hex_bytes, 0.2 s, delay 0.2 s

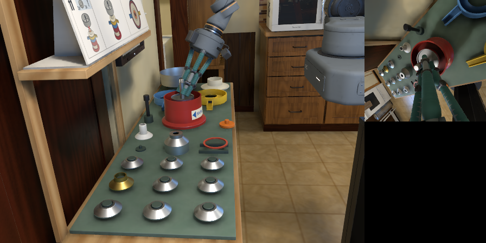R -13 318 1047, -49 84 -25, -4 26 96, 19. Camera 434, -2 38 93, 100 6 0

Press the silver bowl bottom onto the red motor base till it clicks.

8237EC7BE800800800EC6
